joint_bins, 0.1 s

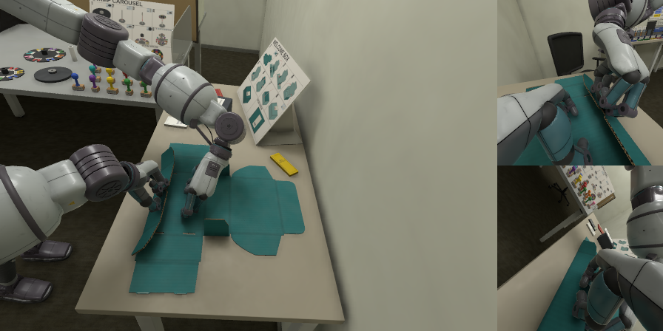R joints 63 48 -53 102 75 -50 -62, 708 -158 788, 42 0 -91, -1 100 0, 1, tips 25 44 131, 27 74 133, 9 56 79. L joints 91 -1 -82 28 118 -78 -62, 767 -137 757, -45 -2 -89, -2 100 -2, 34, tips 24 -21 136, 24 -95 139, 9 -54 93. Torso joints 462. Base. Camera 871 -649 1384, 9 74 -67, 99 -2 11

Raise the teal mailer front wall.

125 132 130 137 116 125 156 14 128 126 129 128 130 129 128 128 131 128 129 128 130 128 129 128 72 128 128 128 128 128 128 128 128 128 128 128 128 128
